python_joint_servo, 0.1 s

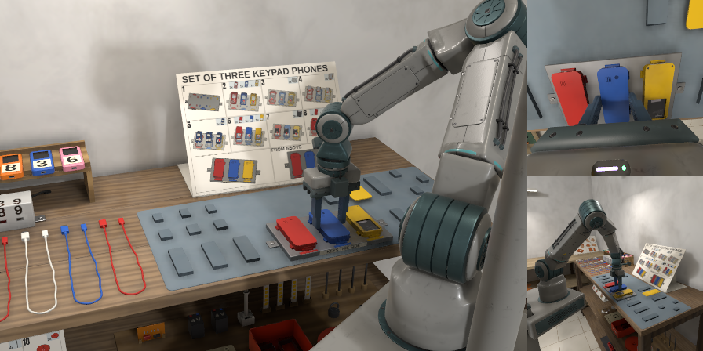R joints -98 -47 -115 127 -62 49 53, 398 -202 38, 0 -1 -100, -48 -88 1, 49. Torso joints 531. Base. Camera -242 778 716, 58 -68 -44, -76 -65 2
arm.servo_j([-1.706, -0.816, -2.008, 2.218, -1.079, 0.856, 0.917])
arm.gripper.move(0.049)
torso.move(0.531)
base.move(0.000, 0.000, 0.000)

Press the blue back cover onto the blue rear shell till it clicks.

arm.servo_j([-1.716, -0.824, -2.022, 2.218, -1.094, 0.848, 0.926])
arm.gripper.move(0.044)
